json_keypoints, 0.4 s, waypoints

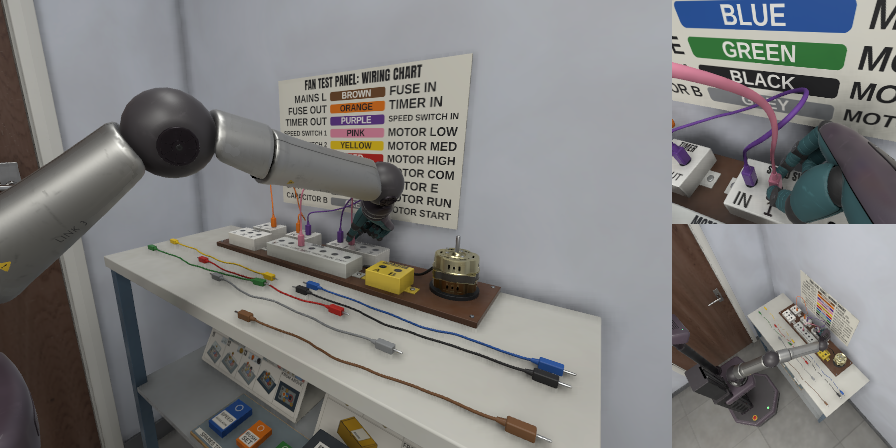R 753 -107 68, 2 62 -79, 100 0 2, 3, tips 17 33 124, 17 58 126, 6 45 63, -10 43 56, -22 42 51. Base. Camera 107 -543 302, 77 59 -25, 60 -80 0
{"arm": {"points": [751.0, -181.1, 162.1, 741.5, -107.2, 67.4, 764.4, -107.2, 67.8], "thumb": [17.2, 33.4, 124.3], "index": [16.9, 57.9, 125.9], "middle": [6.4, 44.7, 62.6], "ring": [-10.2, 43.4, 56.0], "little": [-21.7, 42.0, 51.4]}, "base": [0.0, 0.0, 0.000]}

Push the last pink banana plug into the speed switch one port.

{"arm": {"points": [744.1, -194.0, 208.8, 729.7, -120.7, 113.6, 762.0, -120.8, 114.1], "thumb": [15.3, 27.8, 123.9], "index": [15.8, 66.5, 124.8], "middle": [6.4, 43.5, 69.1], "ring": [-10.1, 41.6, 60.8], "little": [-21.6, 40.5, 54.9]}, "base": [0.1, 0.0, 0.000]}
